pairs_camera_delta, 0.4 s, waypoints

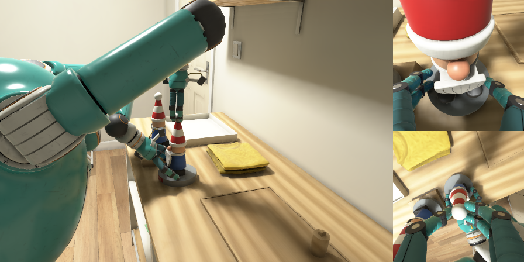R -59 -48 909, -4 93 36, -7 35 -93, 18, tips 0 -18 145, 12 18 146, -12 16 146. L -80 121 965, 68 59 43, 20 42 -88, 92, tips 0 55 145, 12 -54 147, -12 -53 146. Base. Camera 499, 3 -93 -35

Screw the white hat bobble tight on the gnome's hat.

R: position x=+2 y=+0 z=+0 rotation rx=-2.0 ry=+46.2 rz=+17.4 grip=-15 thumb thumb_x=+0 thumb_y=+19 thumb_z=-8 index index_x=+0 index_y=-13 index_z=-4 middle middle_x=+0 middle_y=-13 middle_z=-5 | L: position x=-2 y=+7 z=+4 rotation rx=+0.2 ry=-0.6 rz=+1.0 grip=+1 thumb thumb_x=+0 thumb_y=+0 thumb_z=+1 index index_x=+0 index_y=+0 index_z=+0 middle middle_x=+0 middle_y=-1 middle_z=+1 | base forward=+0 left=+0 turn_left=+0.0
